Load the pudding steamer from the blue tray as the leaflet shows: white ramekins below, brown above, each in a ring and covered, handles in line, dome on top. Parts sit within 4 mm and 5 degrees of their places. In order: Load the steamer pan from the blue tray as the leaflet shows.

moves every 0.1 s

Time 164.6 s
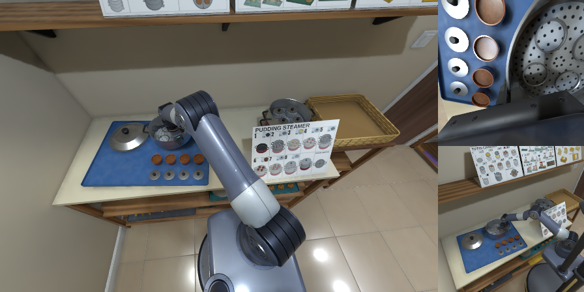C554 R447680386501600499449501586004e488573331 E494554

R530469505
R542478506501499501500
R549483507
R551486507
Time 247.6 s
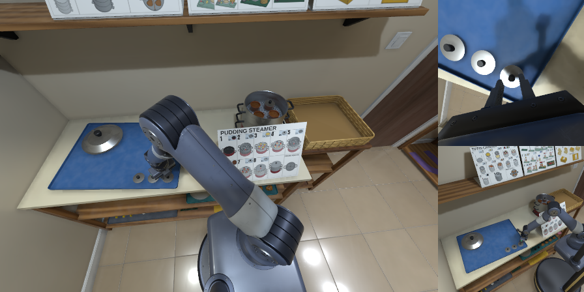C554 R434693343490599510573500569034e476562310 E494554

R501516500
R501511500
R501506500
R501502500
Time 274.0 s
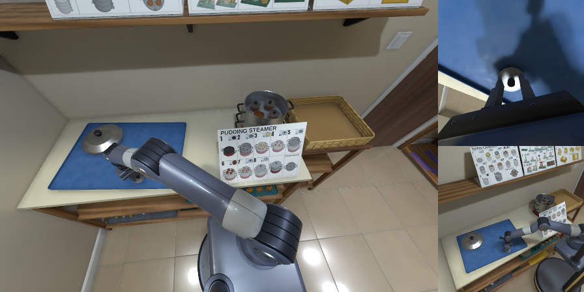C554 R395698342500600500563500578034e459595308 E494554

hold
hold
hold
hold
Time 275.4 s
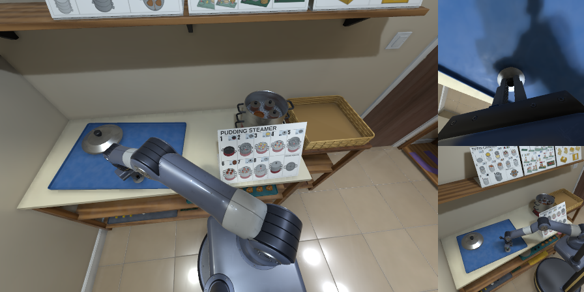C554 R395698342500600500563500578014e459595308 E494554

R501487500
R501476500
R503466500500501500500
R509462503500502500500
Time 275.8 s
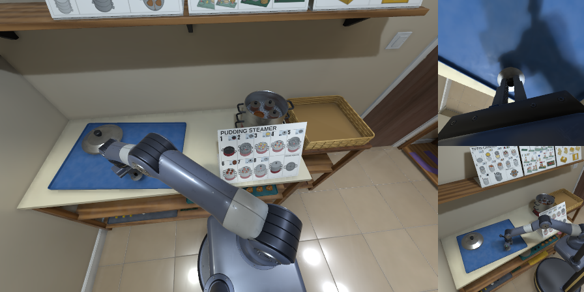C554 R396689342500600501563500577014e460588307 E494554

R517463507500504500500
R530470512499505500500
R541477517499506500500
R547481521500507500500
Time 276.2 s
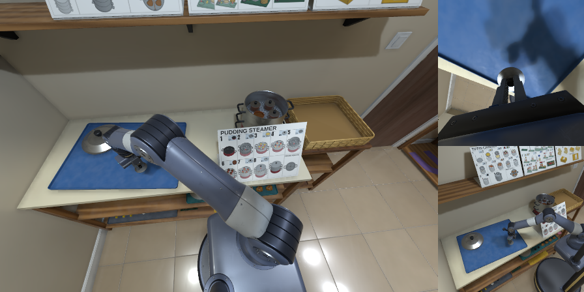C554 R407676348500600500569500573014e469573309 E494554

R549482522500507500500
R549484521500506499500
R548484521500506499500
R549484521500507499500
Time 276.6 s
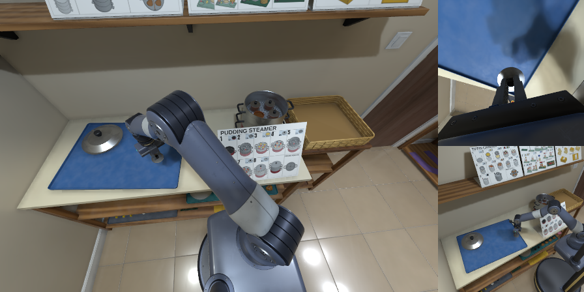C554 R428669357500600500576500566014e481560313 E494554

R549484521500507500500
R549484521501506500500
R549484521501506499500
R549484522500507499500
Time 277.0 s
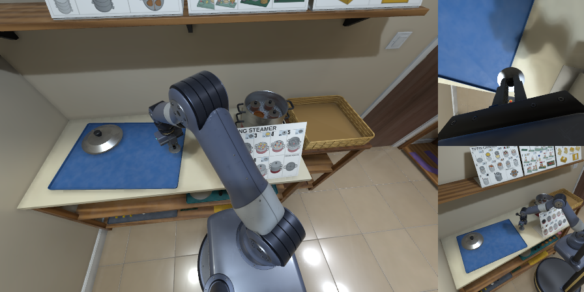C554 R450662367500600500582500558014e493552316 E494554

R548484522500507500500
R549484521500507500500
R549484521500506500500
R549484521500506499500
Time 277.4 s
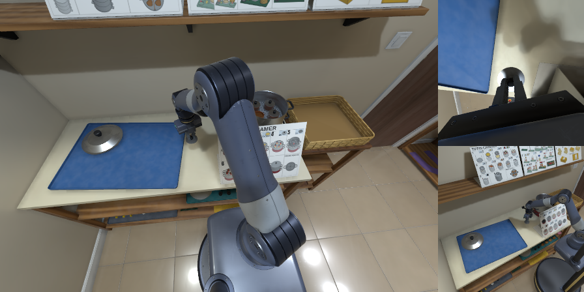C554 R470656376500600500587500549014e505547318 E494554

R550484522500507499500
R550484522500507500500
R550484522500507500500
R549484521501507499500
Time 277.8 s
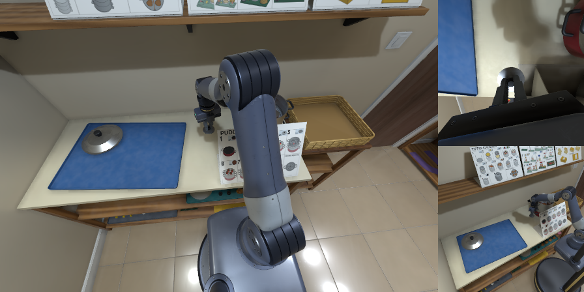C554 R492649386500600500592500540014e517544320 E494554

R548485521501506499500
R549484521500506500500
R550484521500507500500
R549485521500507500500
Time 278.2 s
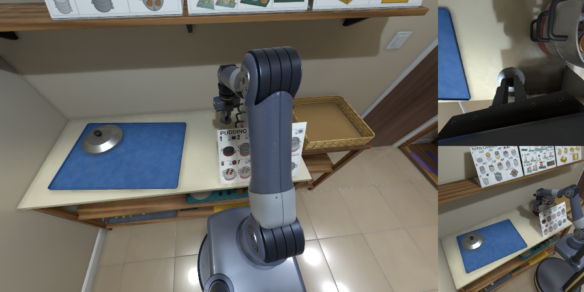C554 R513643396500600500595500530014e526543323 E494554

R549486521500507499500
R549488521500506499500
R550490522501506500500
R550494522501507500500
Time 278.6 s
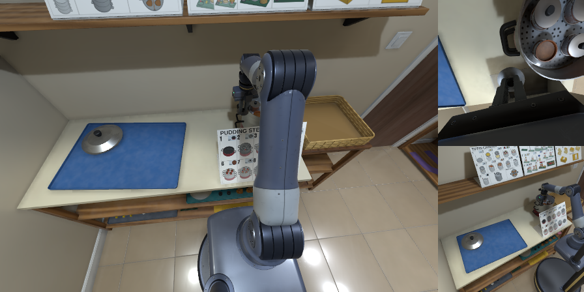C554 R534637405500600500598500521014e536547327 E494554

R549497521500507499500
R543499518500505499500
R536499515500504500500
R524499510501503500500
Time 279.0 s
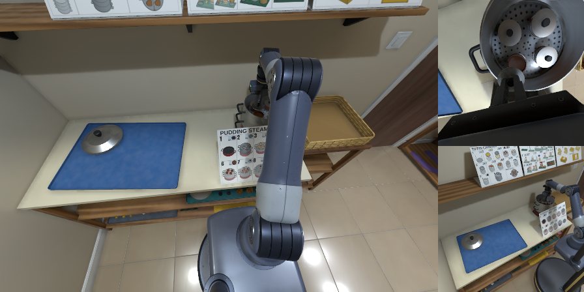C554 R553637414500600500599500513014e544553333 E494554

R514500506501502500500
R506499502
R502499500
hold
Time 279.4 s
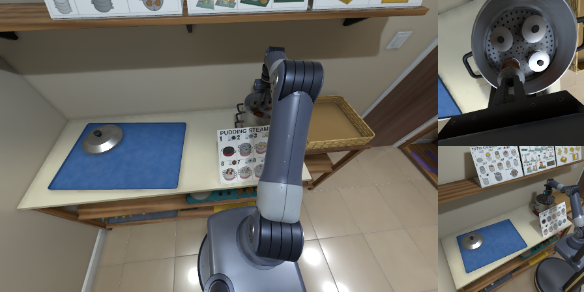C554 R557637416500600500599500511014e546555335 E494554

hold
hold
hold
R499499498
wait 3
R500503499
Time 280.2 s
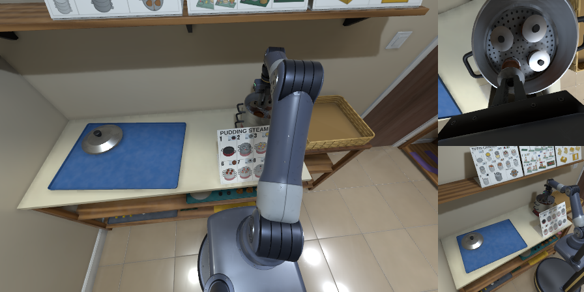C554 R556637415500600500599500511014e546555335 E494554

R500509499
R500517499
R501523499
R501526499
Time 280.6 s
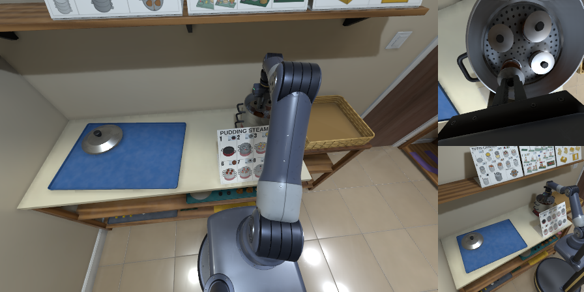C554 R556644416500600500599500511014e546557336 E494554

R500524499
R500518499
R500511499
R500505498
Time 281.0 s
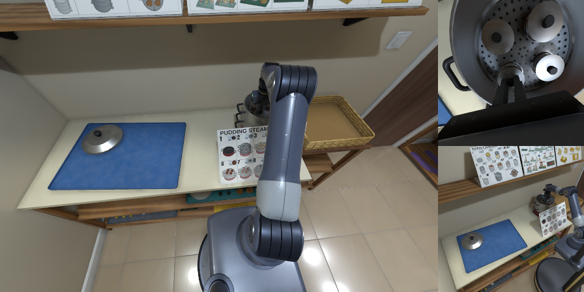C554 R556653416500600500599500511014e546560338 E494554

R500503499500500500515
hold
hold
hold
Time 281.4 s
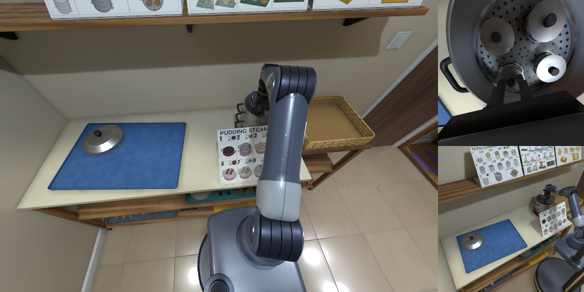C554 R556654416500600500599500511029e546560339 E494554

hold
hold
R500495499
R500489499
R500478499
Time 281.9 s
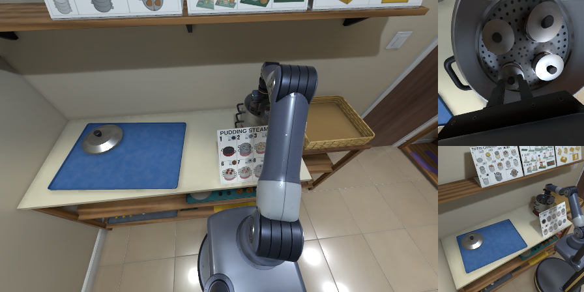C554 R556650415500600500599500511029e546559338 E494554

R498470499500500500531
R493468500501499500500
R486472500502498500500
R474481500502497500500
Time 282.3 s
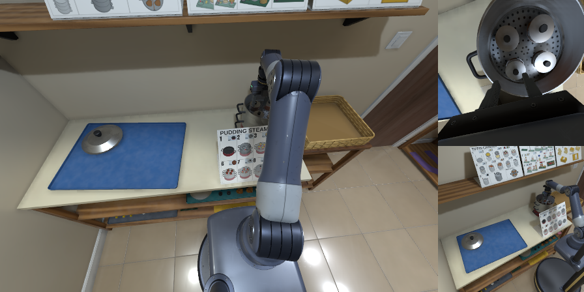C554 R552638416500600502599499513054e544555335 E494554

R463491501503496500500
R454498502503496501500
R449501502503496501500
R448504502504495501500
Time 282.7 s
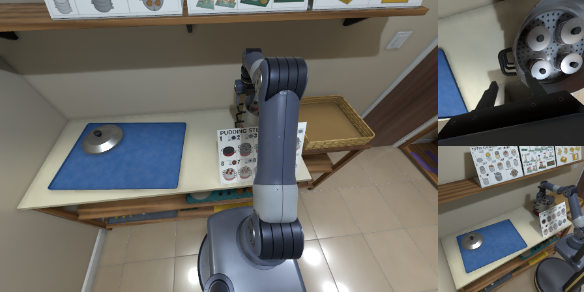C554 R531638417499600507598499519060e536553333 E494554

R448505502504495501500
R449507502503496501500
R449511502503496501500
R451515502504495502500
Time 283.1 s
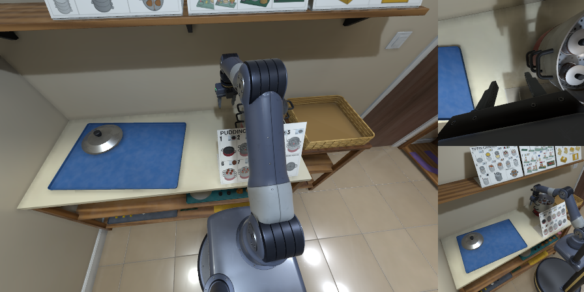C554 R509642419498599512597499526060e525554333 E494554

R452518502504495502500
R452520502504495501500
R452521502504495501500
R453522501503495502500
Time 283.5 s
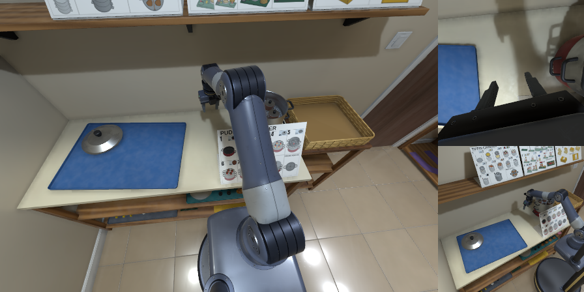C554 R487651420495599517594499533060e516559336 E494554

R453523501503496502500
R454522502504496502500
R454521502504495502500
R454522502503495502500
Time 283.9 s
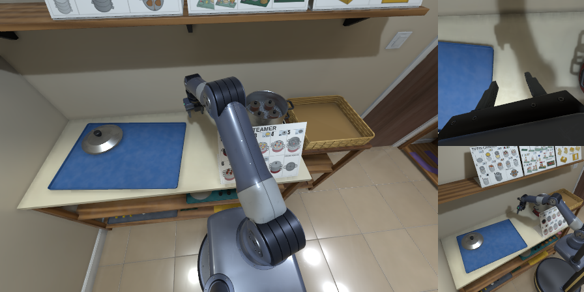C554 R467661421492597521592500539060e505568338 E494554

R453522502503496502500
R454522501503496502500
R455521501504495502500
R462517502503496502500
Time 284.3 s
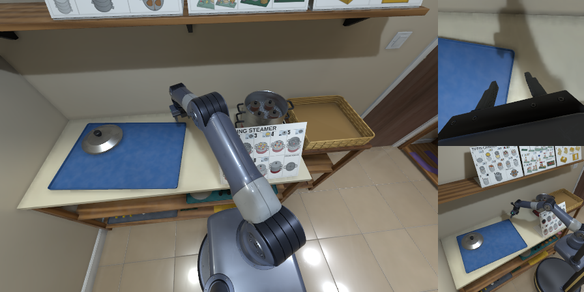C554 R447671422488596524589500545060e495581340 E494554

R470513501502497502500
R480509500502498501500
R488506500
R495502500501499501500
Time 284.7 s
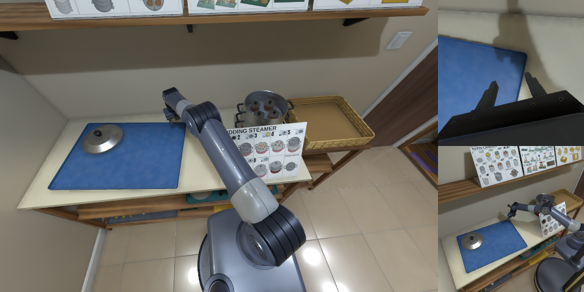C554 R439675423487596526588500547060e490590340 E494554

hold
R501498499
hold
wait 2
R502498499
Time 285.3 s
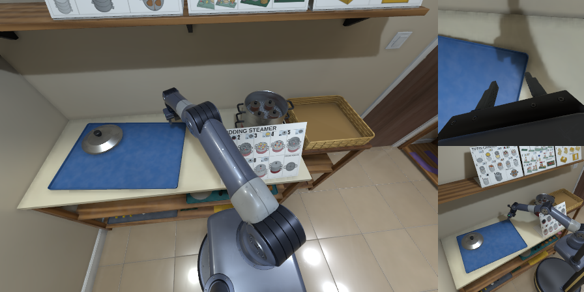C554 R438675423486595526588500548060e490590340 E494554

R502498500
hold
hold
hold
B500502500
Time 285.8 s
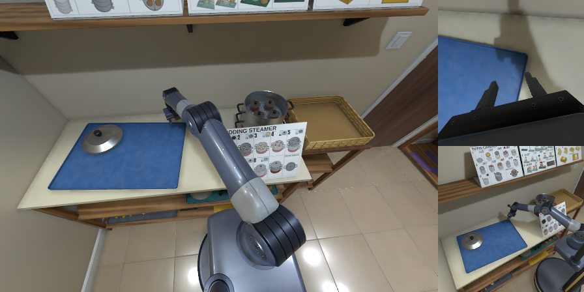C554 R439675423486595526588500548060e490590340 E494554

B500508500
B500516500
B500525500
B500534500
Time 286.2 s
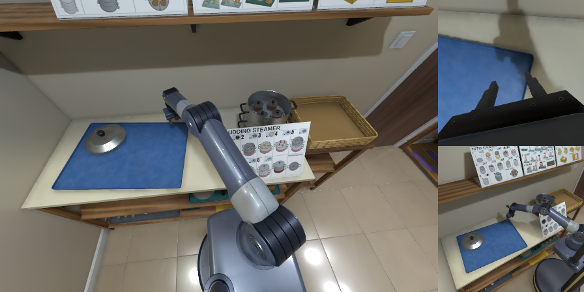C554 R438675423485595526588500548060e489590340 E494554

B499541500
B499547500
B500554499
B500559499
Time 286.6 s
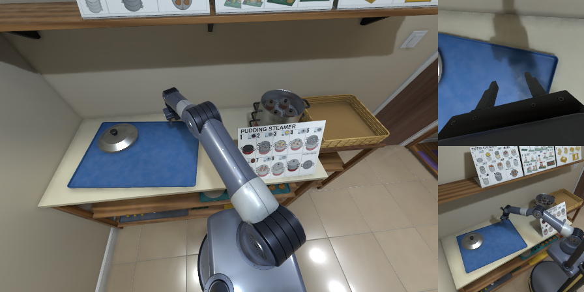C554 R438675423485595526588500548060e489590340 E494554

B499563500
B499567500
B500569500
B500570500
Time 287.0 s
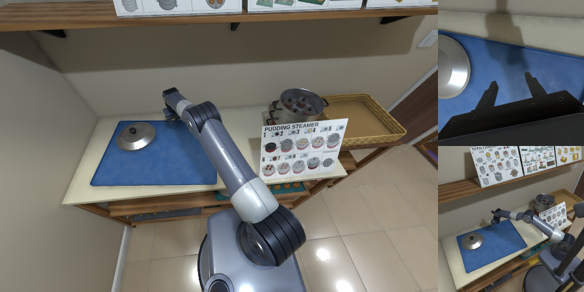C554 R438675423486595526588500548060e489590340 E494554

B499570500
B499568500
R502498499500500500500 B500568499
B500564499
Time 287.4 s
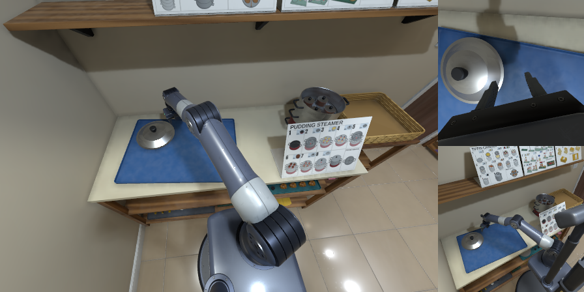C554 R439675423486596526588500548060e490590340 E494554

B499560500
B499553500
R502498499 B500548500
B500541500
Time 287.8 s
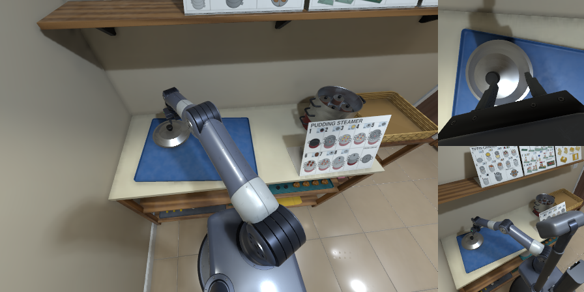C554 R439675423486596526588500548060e490590340 E494554

B500533500
B500525500
B500517500
B500508500
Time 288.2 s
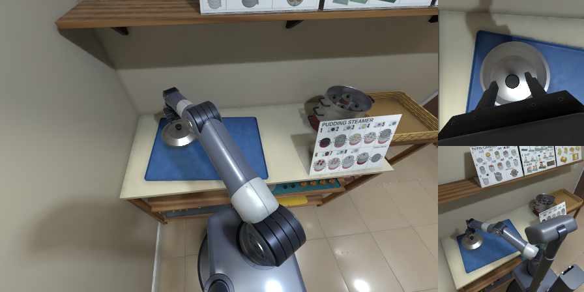C554 R439675423486596526588500548060e490590340 E494554

hold
hold
hold
hold
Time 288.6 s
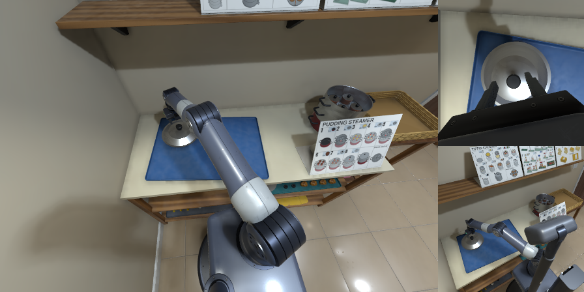C554 R439675423486596526588500548060e490590340 E494554

R502502498
R503507496
R503515496
R502522496
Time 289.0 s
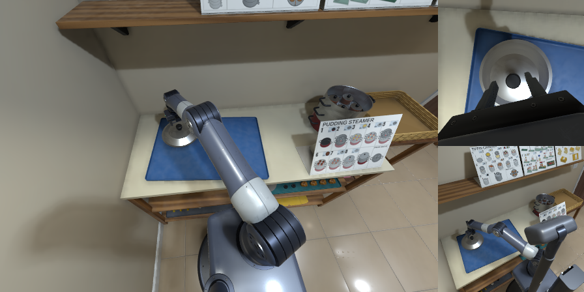C554 R439679422486596526588500548060e490591340 E494554

R502523497
R501520498
R501513499
R501507499
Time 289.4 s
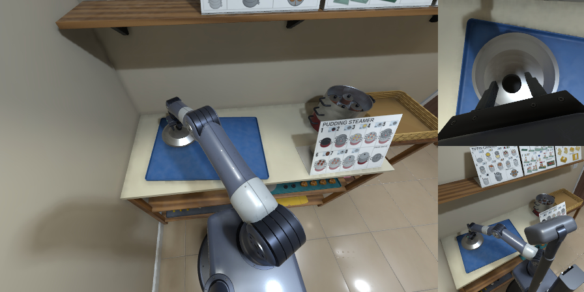C554 R440688421486596526588500548060e489596341 E494554

R501502499
hold
hold
R501499500500500500460
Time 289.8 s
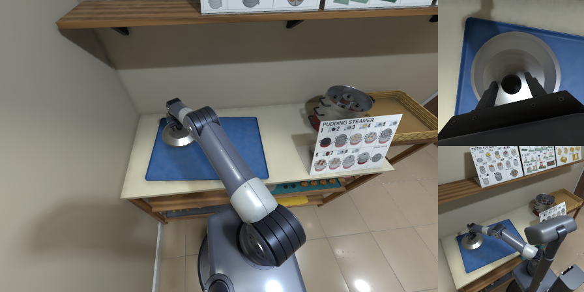C554 R440689421486596526588500548059e489596341 E494554

R501499500500500500460
R501499499500500500460
R501499499500500500460
R501499499500500500462
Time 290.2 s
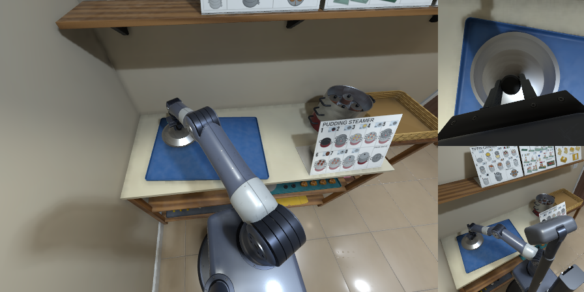C554 R440689421486596526588500548037e489596341 E494554

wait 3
R501494499
R501488499
R501476500
R502466500
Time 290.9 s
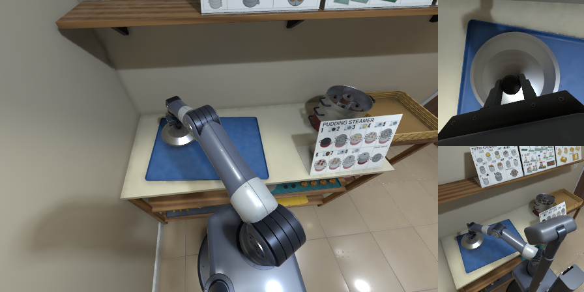C554 R440684421486596526588500548037e489593341 E494554

R508460499500502500500
R517459500500504500500
R530466501500505500500
R542473502500506500500
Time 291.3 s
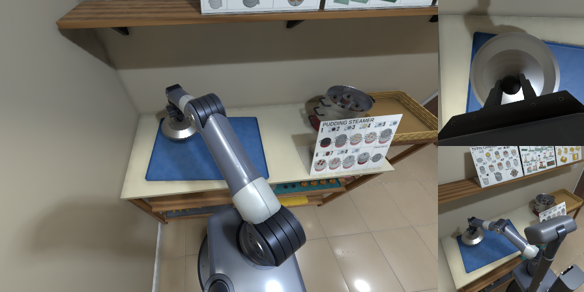C554 R447669422488596526590500544037e494580339 E494554

R549478502500507500500
R551479503500507500500
R551481503500507500500
R551481503500507500500
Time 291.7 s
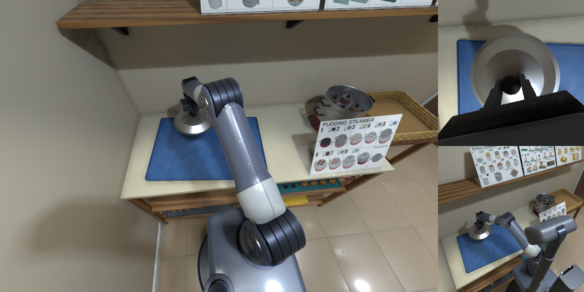C554 R468660423490596527594500534037e505567337 E494554

R552481502500507500500
R552481502500507500500
R552481502500507500500
R552481502500507500500
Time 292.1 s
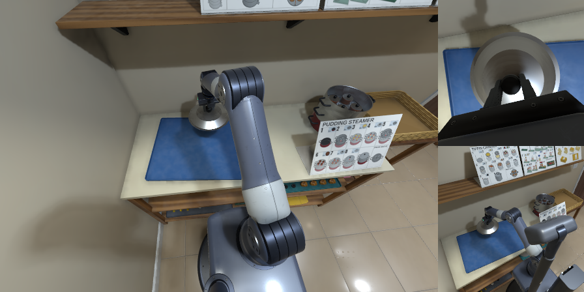C554 R490653424493596528597500524037e516559335 E494554

R552481502500507500500
R551481503500507500500
R552482503500507500500
R551482502501507500500
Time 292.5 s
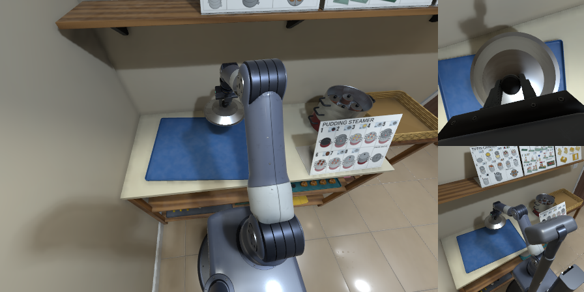C554 R513646426496596529599501514037e527554333 E494554

R551481502501507499500
R551480502500507499500
R551482502500507500500
R552481503500507500500
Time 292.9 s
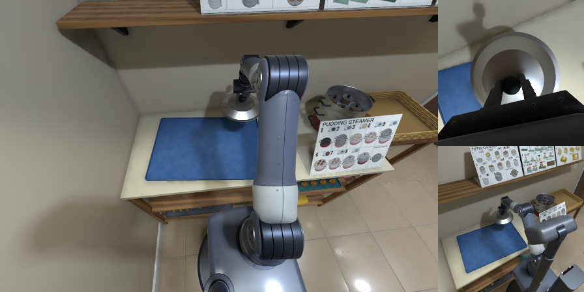C554 R535638427499596529600500503037e536551331 E494554

R551481502500507500500
R551481502500507500500
R551481502500507500500
R549482502501506500500
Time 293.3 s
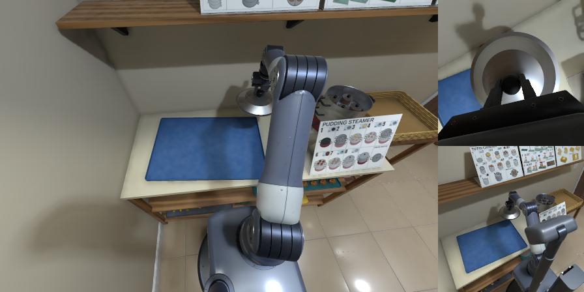C554 R557631428502596529600500493037e545551331 E494554

R543485502501506500500
R534487501500505499500
R523491500500503499500
R514494500
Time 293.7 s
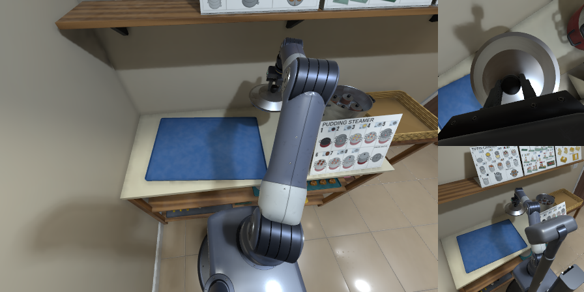C554 R572626429504596529599500486037e551553331 E494554

R506496499500501500500
R502497499
hold
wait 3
R499498499
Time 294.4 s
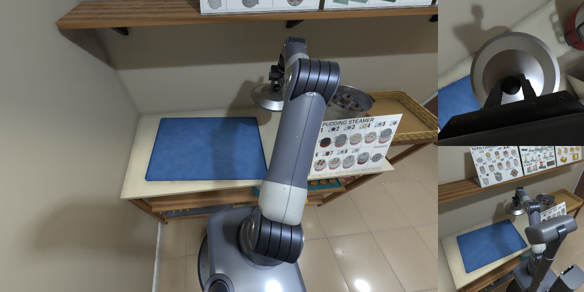C554 R574625429505596528599500485037e552553332 E494554

R498498498
hold
hold
hold
B500498500
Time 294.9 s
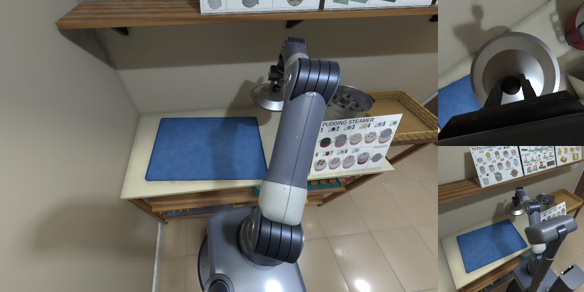C554 R573625429505596529599500485037e552553332 E494554

B500491500
B500481500
B500470500
B500461500
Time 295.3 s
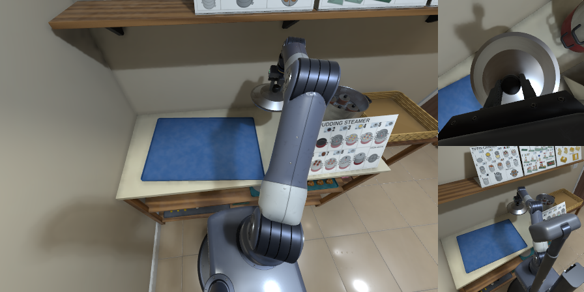C554 R574625429505596529599500485037e552553332 E494554

B500453500
B500446500
B500441500
B501435500
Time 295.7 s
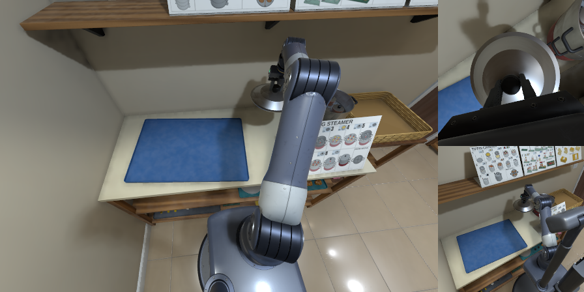C554 R573625429505596529599500485037e552553332 E494554

B501432500
B500433500
B500433500
B500435500
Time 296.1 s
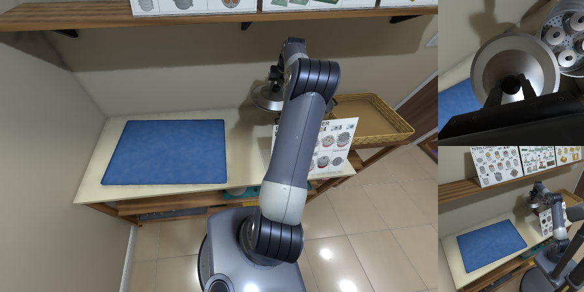C554 R573625429505596529599500485037e552553332 E494554

B500439500
B500444500
R500498499 B500451500
B500459500
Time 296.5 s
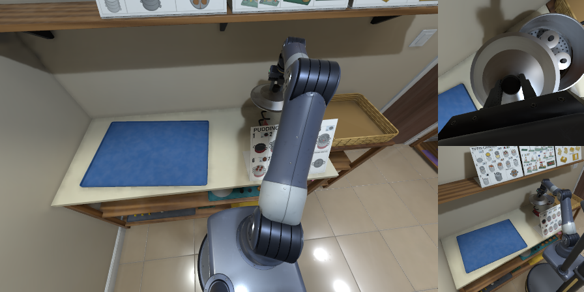C554 R573625429504596529599500485037e551553332 E494554

B500467500
B500477500
B500488500
hold
